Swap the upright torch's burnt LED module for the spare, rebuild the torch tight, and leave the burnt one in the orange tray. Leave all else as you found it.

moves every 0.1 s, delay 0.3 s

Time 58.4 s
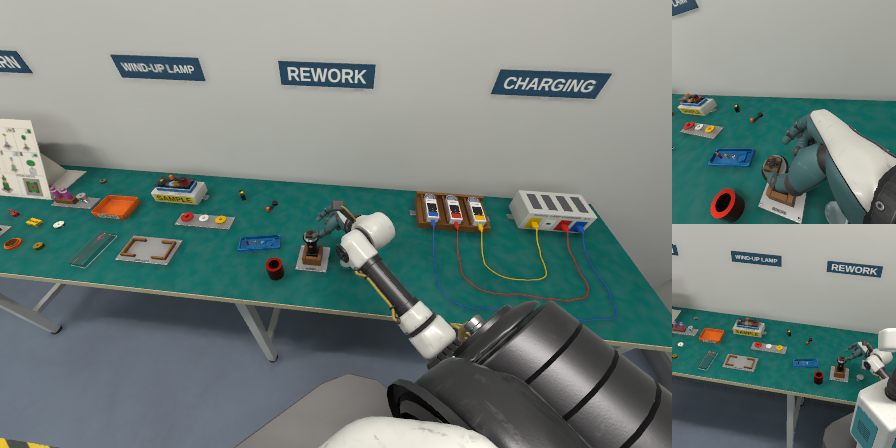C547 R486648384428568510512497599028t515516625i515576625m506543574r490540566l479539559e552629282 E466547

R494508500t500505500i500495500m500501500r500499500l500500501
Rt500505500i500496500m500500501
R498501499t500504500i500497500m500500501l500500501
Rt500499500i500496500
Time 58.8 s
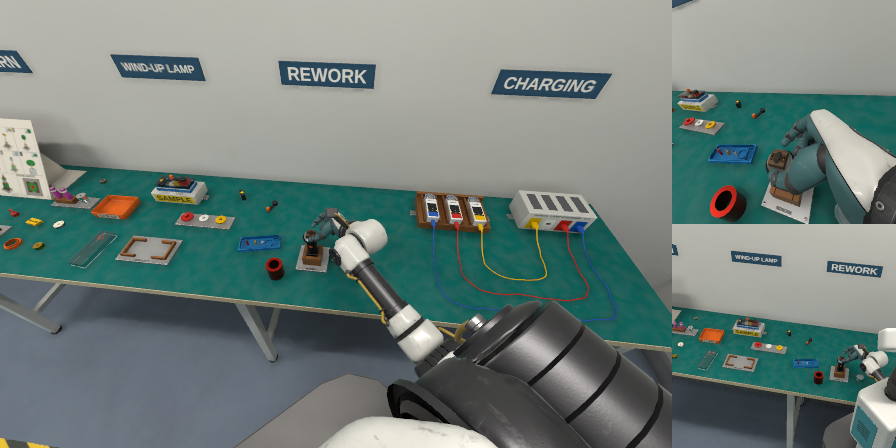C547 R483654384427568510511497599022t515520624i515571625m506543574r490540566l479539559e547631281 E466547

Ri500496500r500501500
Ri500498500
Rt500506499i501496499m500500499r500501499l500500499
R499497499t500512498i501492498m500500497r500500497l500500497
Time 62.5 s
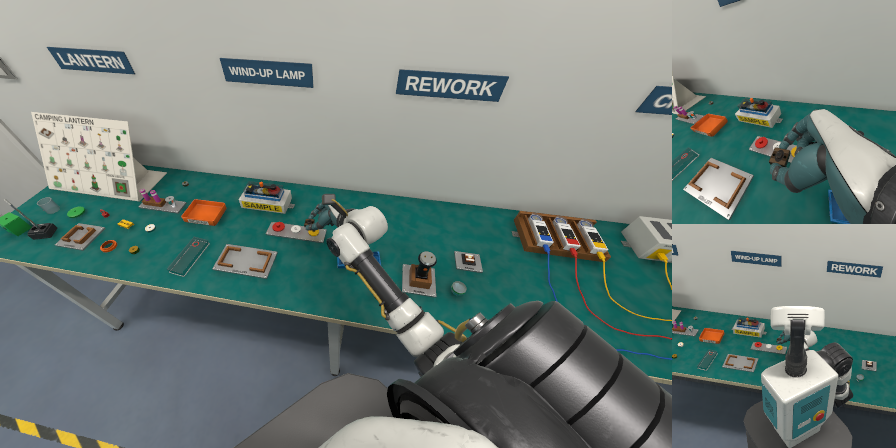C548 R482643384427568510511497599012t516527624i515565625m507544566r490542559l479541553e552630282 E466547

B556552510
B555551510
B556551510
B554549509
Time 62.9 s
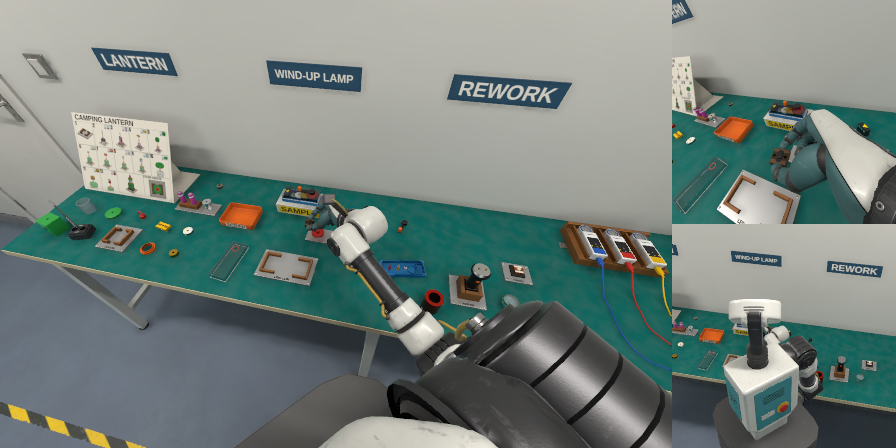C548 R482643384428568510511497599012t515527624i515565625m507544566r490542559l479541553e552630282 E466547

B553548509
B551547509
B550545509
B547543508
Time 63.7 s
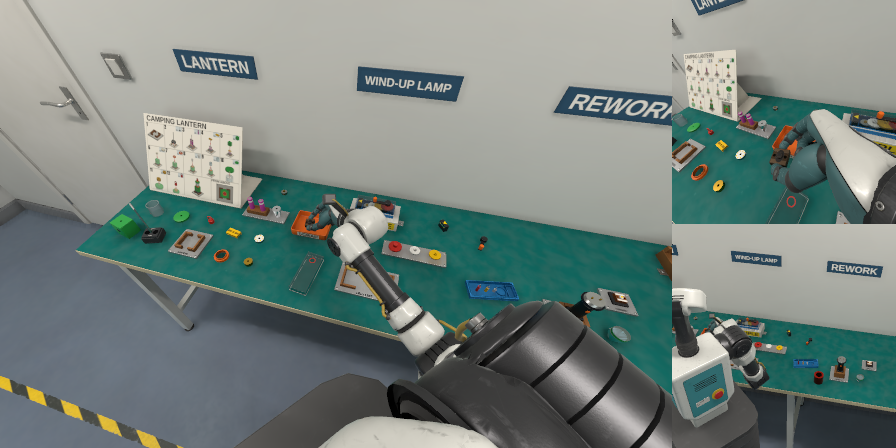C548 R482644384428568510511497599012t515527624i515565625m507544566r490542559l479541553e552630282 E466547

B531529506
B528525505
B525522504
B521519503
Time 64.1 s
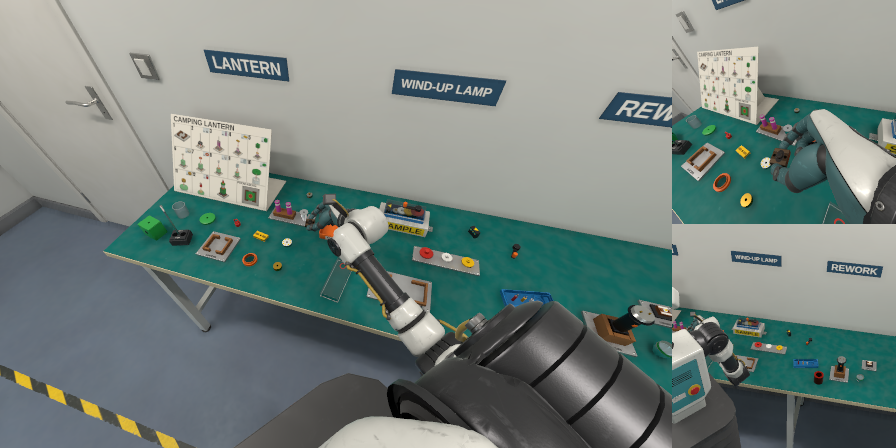C548 R483644384428568510511497599012t515527624i515565625m507544566r490542559l479541553e551630282 E466547

B516515503
B512511503
B508507502
hold
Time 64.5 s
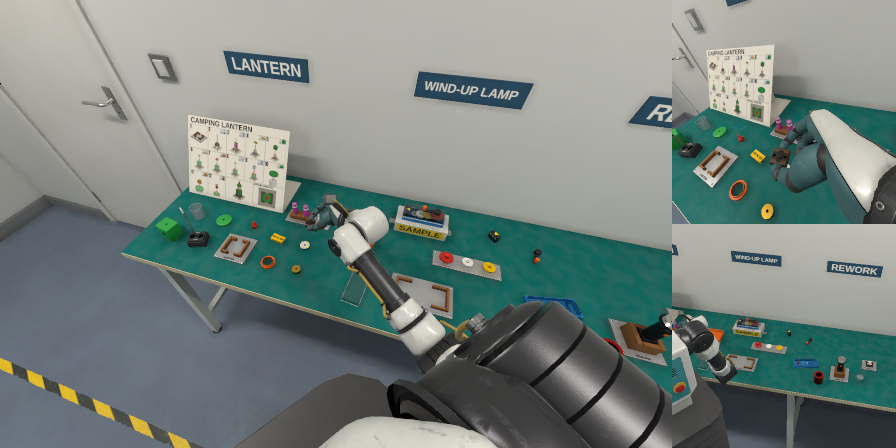C548 R483644384428568510511497599012t515527624i515565625m507544566r490542559l479541553e551630283 E466547

hold
hold
R504500501500501500500
R507503504500502499500
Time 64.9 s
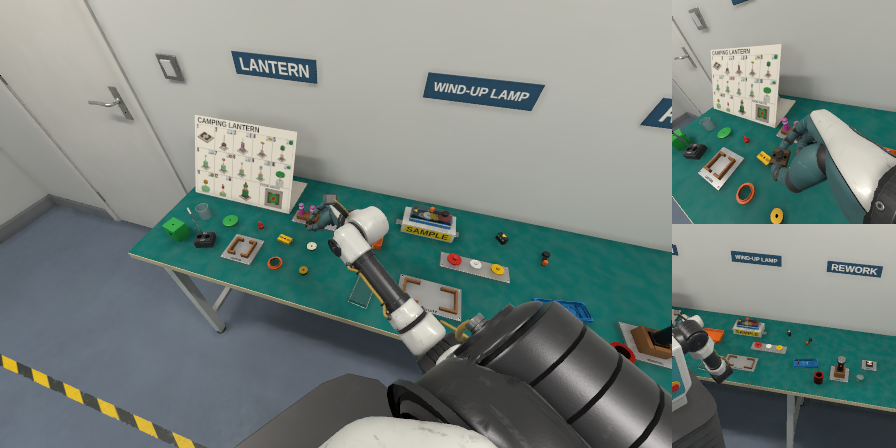C548 R483643384428568510511497599012t515527624i515565625m507544566r490542559l479541553e550630283 E466547

R517508510500504499500
R525513515500506499500
R534520521499509498500
R537523524499511498500t501504499
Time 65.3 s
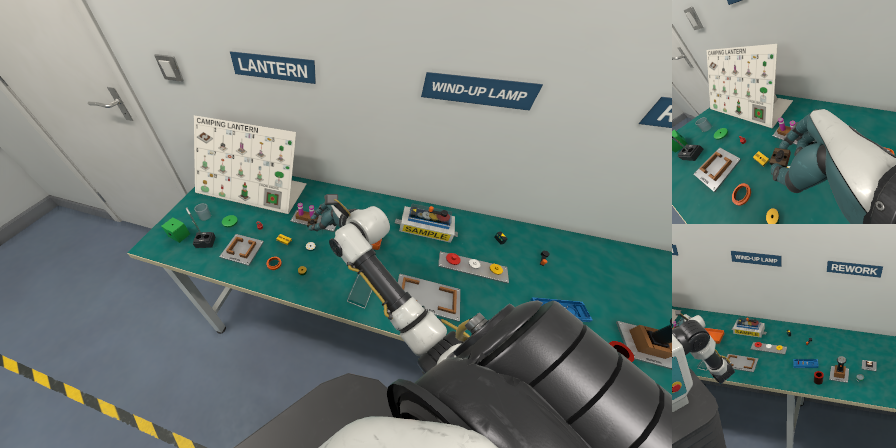C547 R484645386428569511513497599012t515527624i515565625m507544566r490542559l479541553e549630284 E466547

R538525525499512497500
R536526526499513497500t501505499i500495499
R534528527498513497500t501506499i500494499m500500499
R531529528498513498500t501508499i501493499m500500498r499501498l500501499
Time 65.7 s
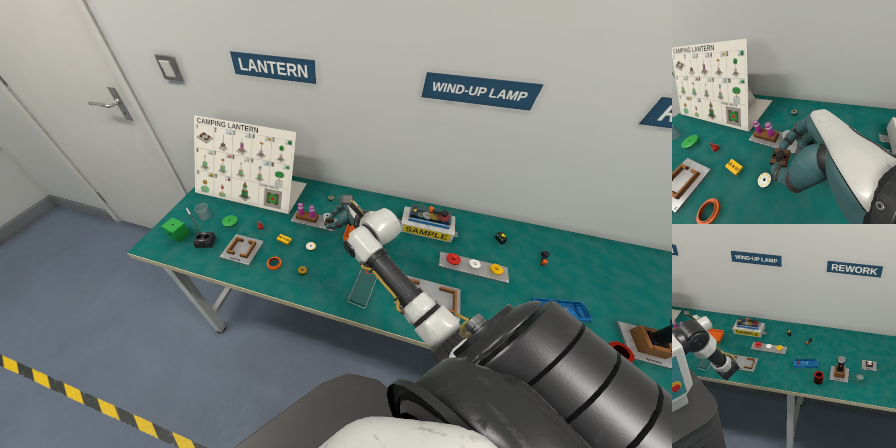C547 R498653394431570519524498597012t515527624i515565625m507544566r490542559l479541553e555627286 E466547

R527527527498511498500t501509499i501491498l500501498
R521524524499509498500t502510498i502490497m500501498
R514517518499506498500t502511497i502489497
R507511511500504499500t501511497r500500499
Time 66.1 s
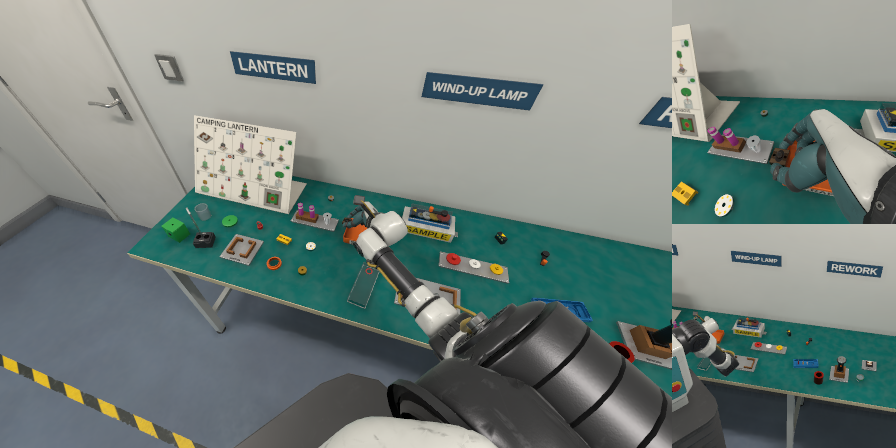C547 R510663404436573527538500592012t515528624i515565625m507544565r490542558l478541553e555626291 E466547

R503503505
Rt500507498i501493498r500501499
R500498499t500503499i500496499
Rm500499501r500500501l501499501
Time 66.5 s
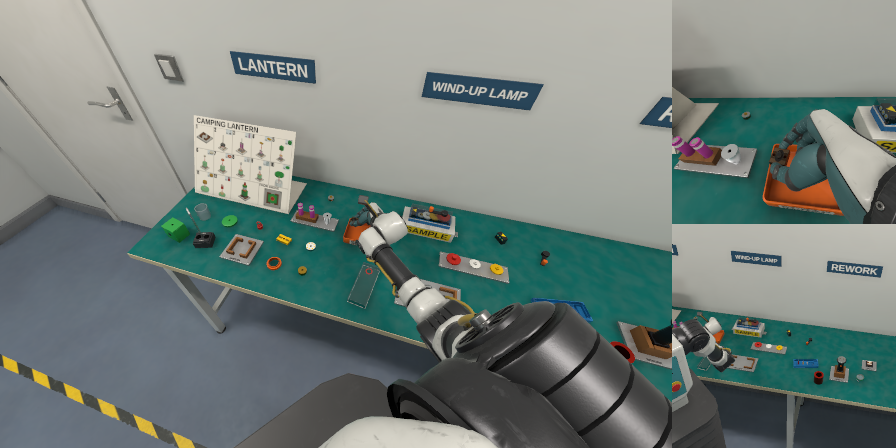C548 R517671412440574531547500589011t516528624i516564625m507545563r490543556l478542551e550624296 E466547

Rm500499502r500499502
R499501499l500499502
R500507499t501506499i501495499m500500502l500500501
R501516499
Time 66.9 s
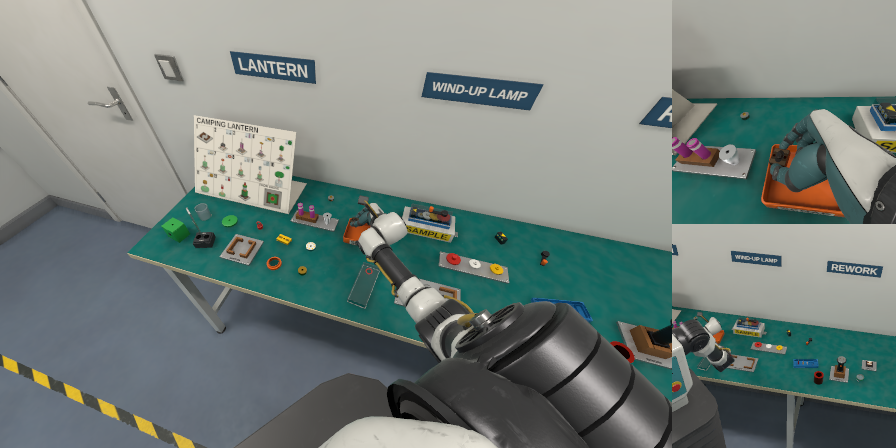C547 R517672412441574532547500588012t515527624i515565625m507545564r490543557l478541552e549624297 E466547

R501524499
R500525499
R500519498
R500511498
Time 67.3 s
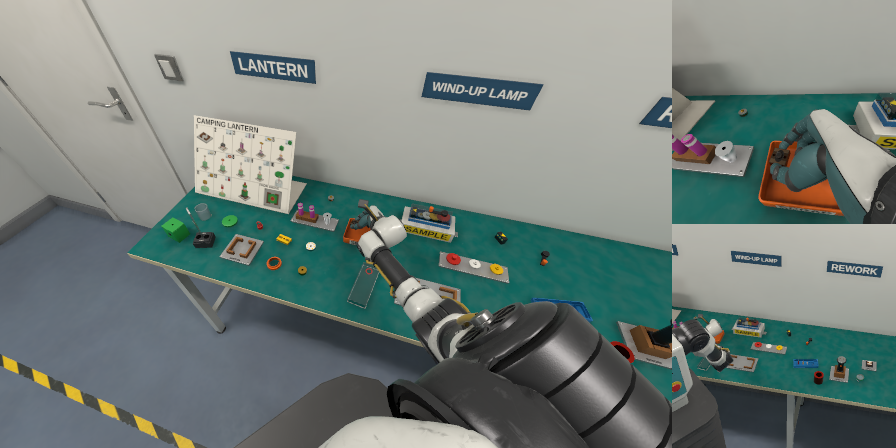C547 R517675412441574531547500588012t515528624i515565625m507544566r490542558l478541553e548624297 E466547

R500508498
R499505499
R500502499
Rt499506499i500494499
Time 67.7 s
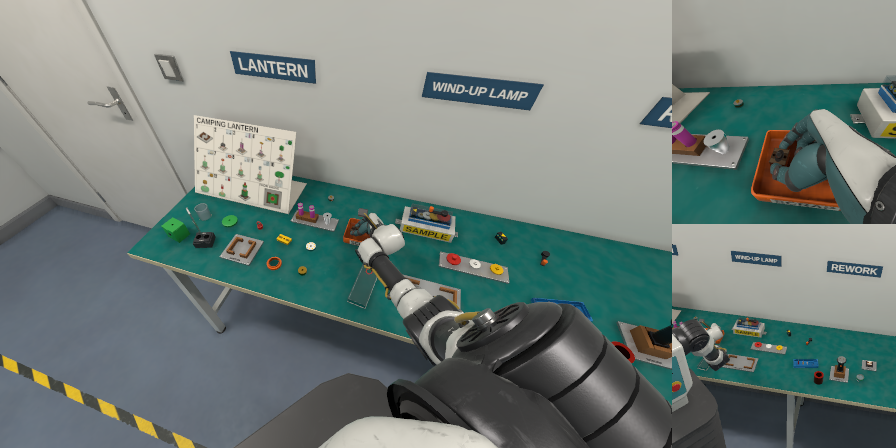C548 R517683412441574531547500588012t516528624i515565625m507544566r490542558l478541553e544624298 E466547

Rt499505499r500500501
hold
Rt500504499i501495499
Rt500501500i500499500r500500499
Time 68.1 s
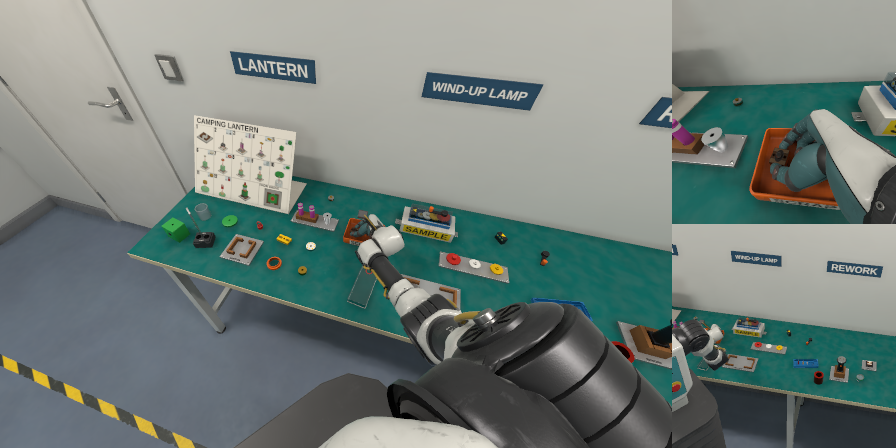C547 R517685412441574532547500588012t516528624i515565625m507544566r490542558l478541553e543624299 E466547

Rt500499500i500501500
Rt500497500i500504500
Rt500495500i500506500
Rt499493500i499508500m500500502r500500502l500500502
Rt499493500i500508500m500499505r500500504
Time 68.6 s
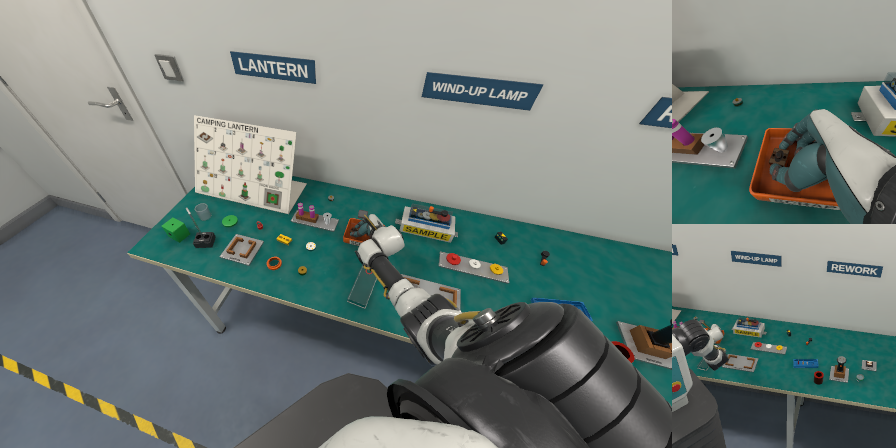C547 R517685412441574532547500588013t516526624i515565626m507544566r490542558l478541553e543624299 E466547

Rt498495500i499506500m499500506l501498503
Ri499504500m499500505r500500503l501498503
Rm500500503l501499504
R499499499t499503500i500498500r500498504
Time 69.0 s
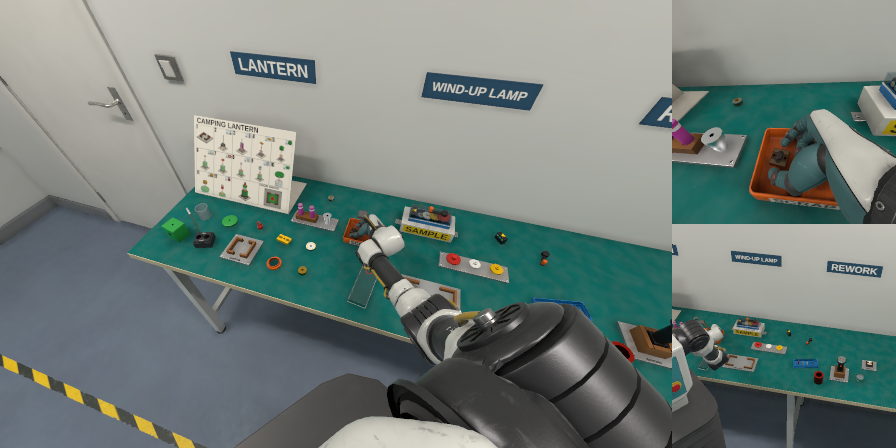C547 R517685412441574532547500588022t516521624i515572625m507544568r490542560l478541554e543624299 E466547

R499494499t500509499i501492499m500500499r500499501l500500501
R499488499t500514498i501487498m500500497r500500497l500500497
R499480499t500512498i501488498m500500497r500500497l501500497
R500474499t499488501i499511501m500500502r500500502l500500502
R501463499t499472502i499527502m500500502r500500502l500500503
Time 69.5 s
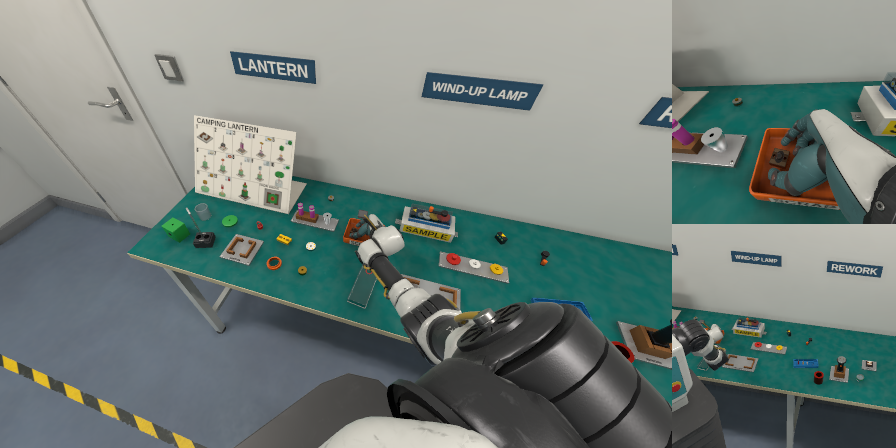C547 R517685412441574531547500588020t516522624i515572625m506544573r490540565l479539559e543624299 E466547

R501451500501500501500t499470501i499529501m500500502r500500502l500500502
R501443500501500502500t500482500m500500502r500500502l500500501
R502439499501500503500
R502438499501500503500
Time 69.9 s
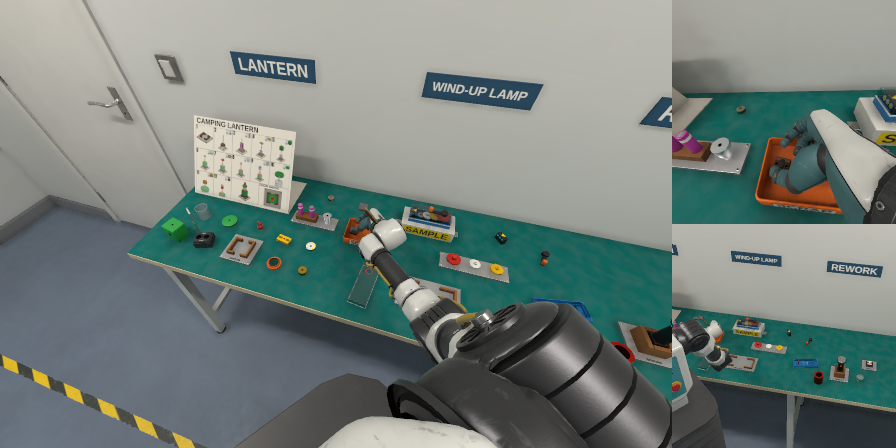C548 R518676412441574532547500588028t515518625i515577626m506543573r490541564l479539559e548624297 E466547

R502438497501499503500
R502439497502499503500
R502440496
R502441496501500502500
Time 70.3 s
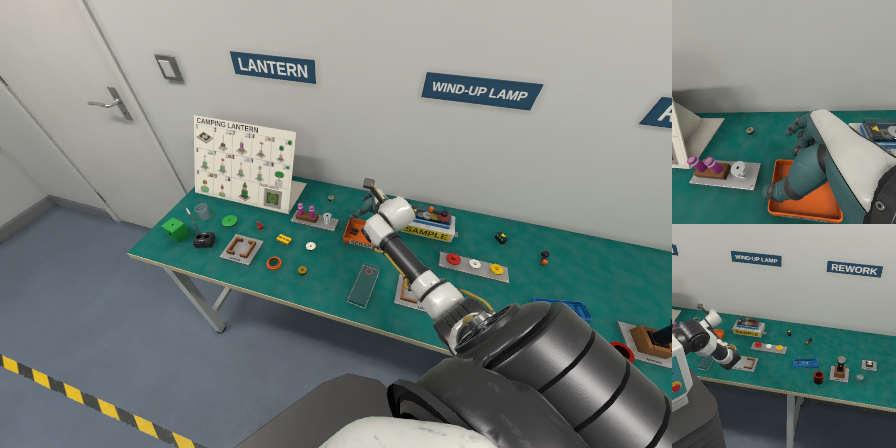C547 R518653412439572533547500588054t515500625i515594625m506543574r490541566l478539560e559621296 E466547

R502447496501500502500
R501461497
R500473498
R500486498
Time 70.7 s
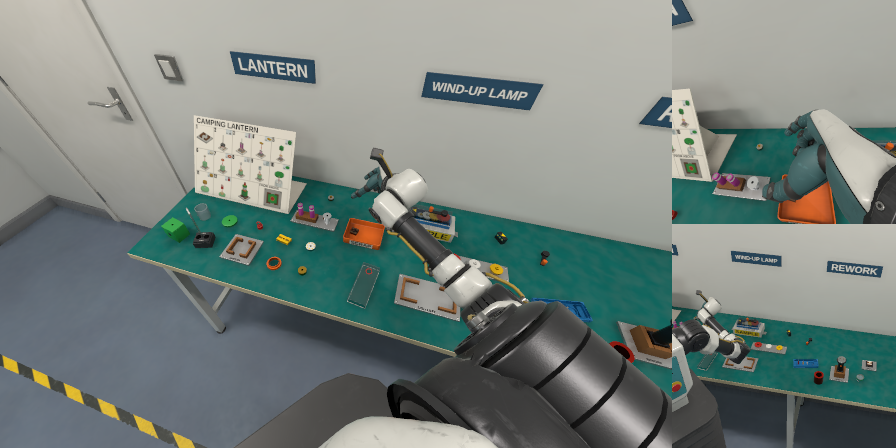C548 R519630411436569534547500588054t515500625i515594625m506543574r490541566l478539560e570614300 E466547

hold
hold
hold
hold
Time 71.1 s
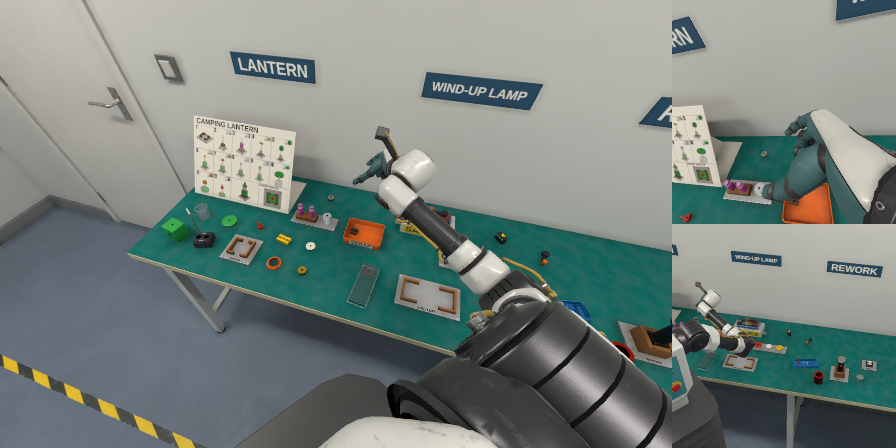C547 R520619411436568535547500588054t515500625i515594625m506543574r490541566l478539560e576608302 E466547

hold
R498498499
hold
hold
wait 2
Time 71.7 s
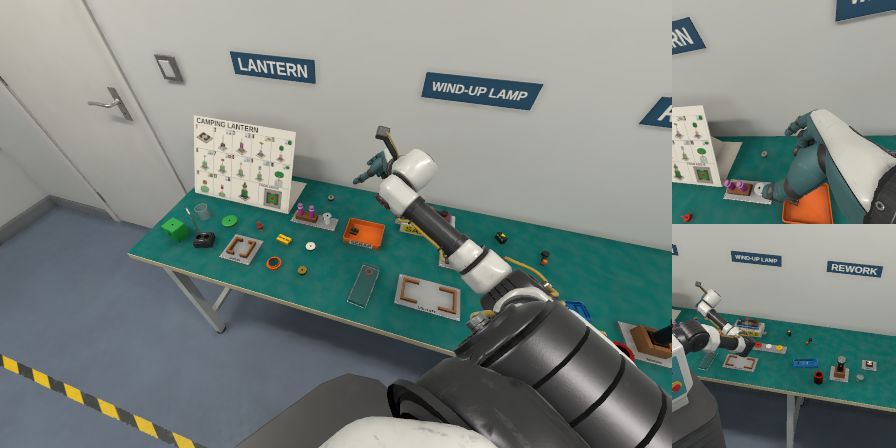C548 R520619410435568534547500588054t515500625i515594625m506543574r490541566l478539560e576608302 E466547

R499498499
B498498500
B496496499
B493494499
B491493498
B489491498
B488489498
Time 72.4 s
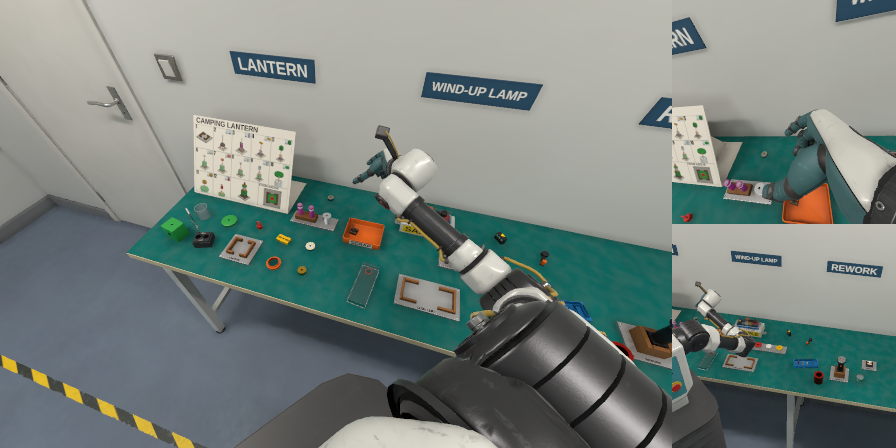C548 R520619410436568534547500588054t515500625i515594625m506543574r490541566l478539560e577608302 E466547

B486487498
B485486498
B483485497
B481483497
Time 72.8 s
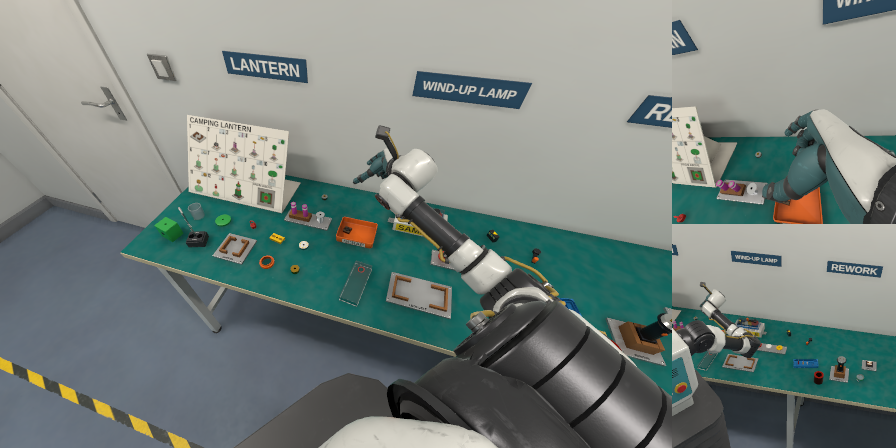C547 R520619410436568534547500588054t515500625i515594625m506543574r490541566l478539560e576608302 E466547

B479481496
B477480496
B476479496
B475478496
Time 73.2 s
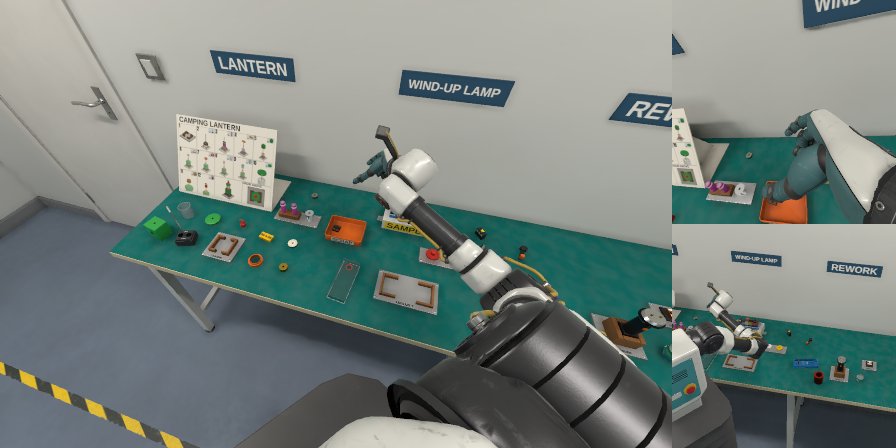C548 R520619410436568534547500588054t515500625i515594625m506543574r490541566l478539560e576608302 E466547

B473476495
B471475495
B471474495
B470473495
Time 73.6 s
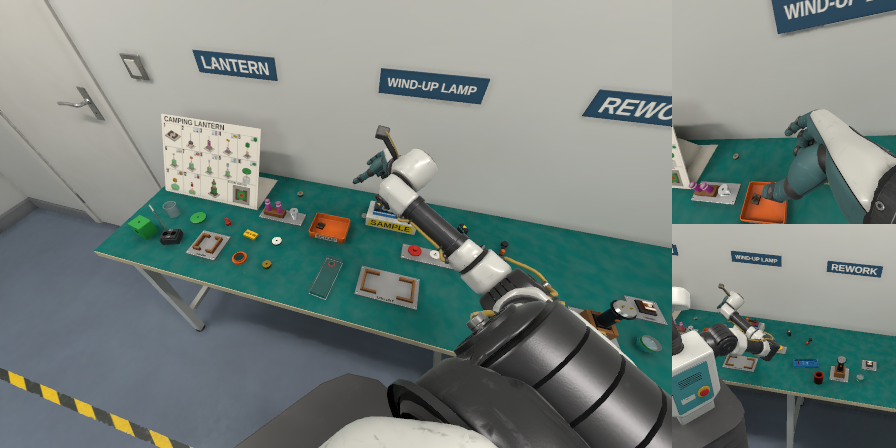C547 R520619410435568534547500588054t515500625i515594625m506543574r490541566l478539560e578608302 E466547

R499498499 B468472495
B467471495
B466470494
B465470494
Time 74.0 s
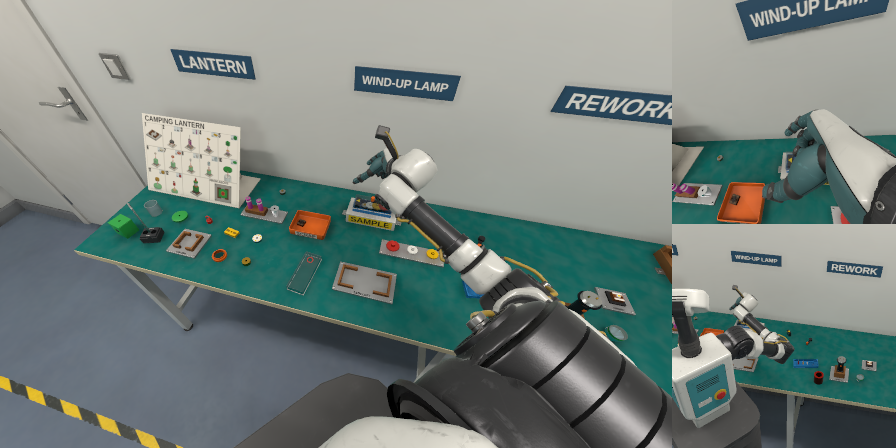C547 R520619410435568534547500588054t515500625i515594625m506543574r490541566l478539560e576608302 E466547

B464469494
B464468494
B464467493
B462467493
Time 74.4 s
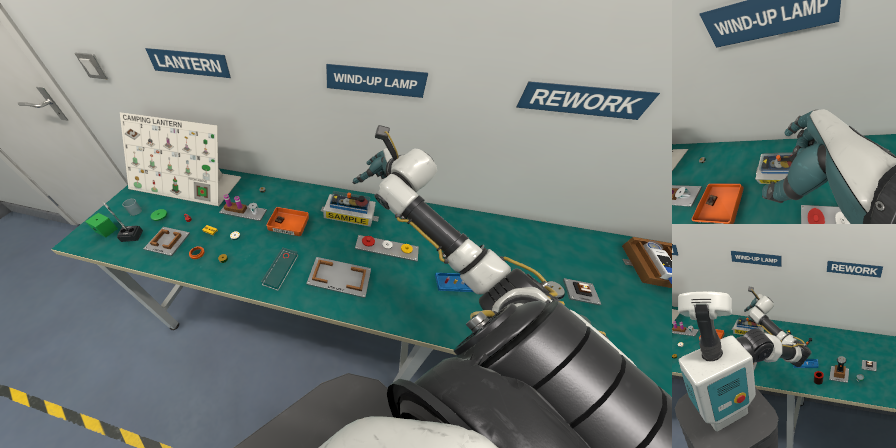C548 R520619410435568534547500588054t515500625i515594625m506543574r490541566l478539560e576608302 E466547

B461466494
B462466494
B462466494
B462466493
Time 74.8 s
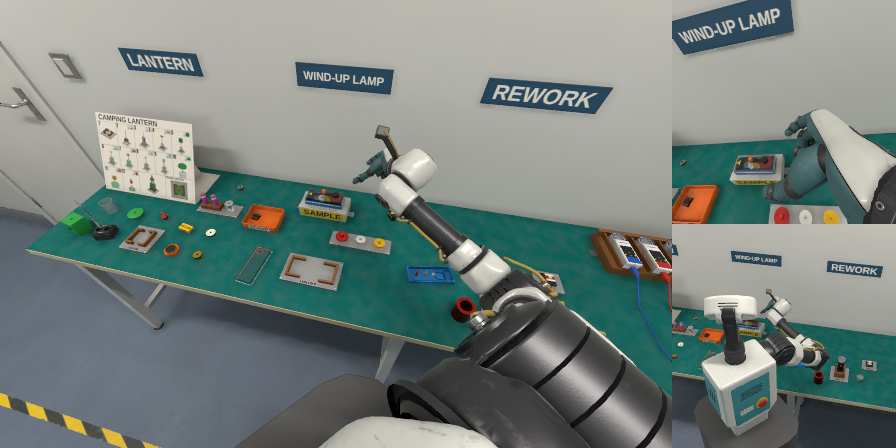C548 R520619410436568534547500588054t515500625i515594625m506543574r490541566l478539560e576608302 E466547

B462467493
B462467493
B461466494
B461466494
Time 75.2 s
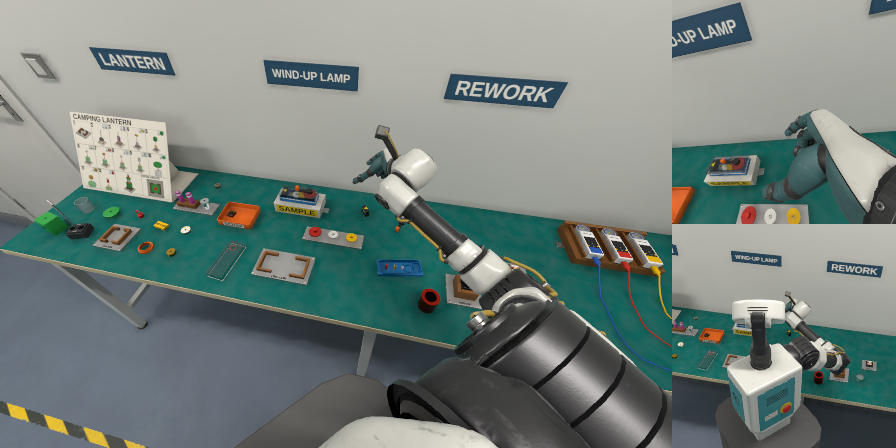C548 R520619410435568534547500588054t515500625i515594625m506543574r490541566l478539560e578608301 E466547

B462466494
B463467494
B464468494
B464469494
